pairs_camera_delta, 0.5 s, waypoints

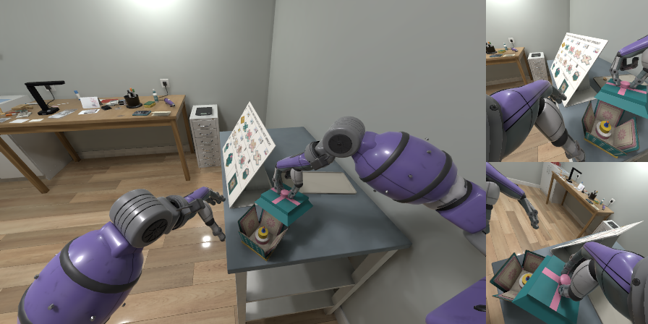R 124 87 515, -2 88 47, -66 -36 66, 17, tips 15 30 124, 23 63 126, 6 62 125, -10 43 56. L -59 143 470, 53 64 56, 12 59 -80, 96, tips 15 12 123, 21 -105 124, 4 -106 126, -13 -107 122. Base. Camera 543, 0 -80 -60

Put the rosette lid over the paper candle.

R: position x=-66 y=+5 z=-26 rotation rx=-2.8 ry=-6.9 rz=-5.1 grip=-15 thumb thumb_x=+2 thumb_y=+27 thumb_z=-10 index index_x=-2 index_y=-17 index_z=-6 middle middle_x=+0 middle_y=-12 middle_z=-5 ring ring_x=+0 ring_y=+0 ring_z=+0 | L: position x=+0 y=+0 z=+0 thumb thumb_x=+0 thumb_y=+0 thumb_z=+0 index index_x=+0 index_y=+0 index_z=+0 middle middle_x=+0 middle_y=+0 middle_z=+0 ring ring_x=+0 ring_y=+1 ring_z=+0 | base forward=+0 left=+0 turn_left=+0.0
